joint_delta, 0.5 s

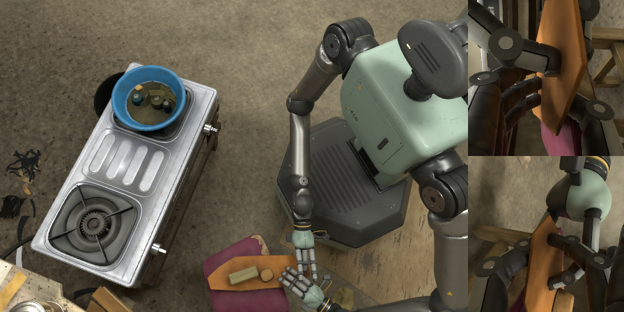R joints 9 9 -68 83 -4 -13 12, 366 246 295, 35 83 -42, 17 39 91, 0, tips 0 -9 144, 23 87 141, 0 8 146, -23 78 145. L joints 5 52 -53 70 -6 56 28, 432 240 291, 44 -89 -13, -6 11 -99, 0, tips 0 5 143, 23 -11 146, 0 -11 146, -23 -10 145. Torso joints 319. Camera 665 235 1703, -17 -32 -93, -91 42 2

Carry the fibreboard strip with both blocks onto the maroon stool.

R500489497460502527494500t500511495i500501499m500479489r500500500 L520474481451493517486500t500478486i500513494m500513494r500510496
